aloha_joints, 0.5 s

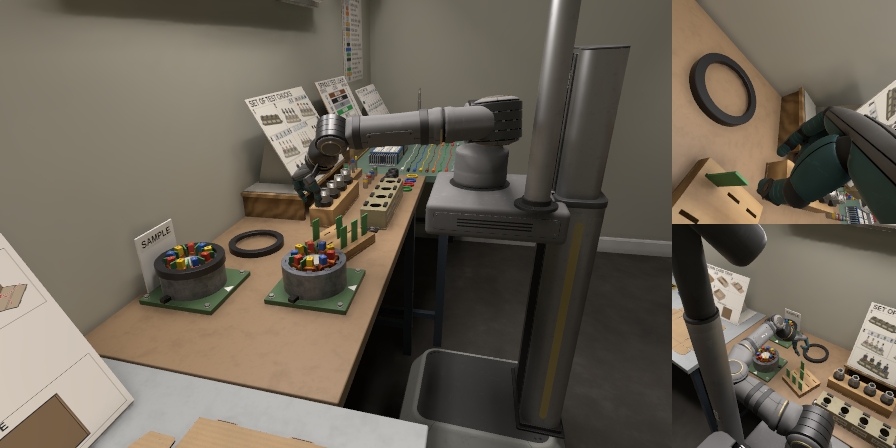R joints -101 80 -87 93 41 62 40, 437 252 952, -4 -30 -95, 90 -42 9, 18, tips 13 18 104, 13 60 105, 6 36 62. Torso joints 576. Base. Camera 76 1114 1274, 30 -87 -38, -95 -31 -5
[-1.770, 1.402, -1.514, 1.625, 0.711, 1.078, 0.701, 0.22, 0.013, 0.018, 0.104, 0.013, 0.060, 0.105, 0.006, 0.036, 0.062, 0.576, 0.000, 0.000, 0.000]

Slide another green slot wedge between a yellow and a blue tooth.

[-1.773, 1.423, -1.473, 1.643, 0.734, 1.037, 0.712, 0.22, 0.013, 0.019, 0.104, 0.013, 0.060, 0.105, 0.006, 0.036, 0.062, 0.576, 0.000, 0.000, 0.000]
